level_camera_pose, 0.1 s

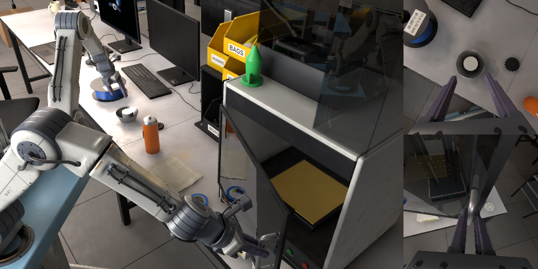R 134 692 514, 67 71 23, 32 0 -95, 12. L -386 805 1451, 13 94 33, 93 0 -36, 61. Camera 1733, 0 58 81, 100 0 0
R534673378567571523532500405012 L404701613513594533593500464061

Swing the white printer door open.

R525673377566571525536499407000
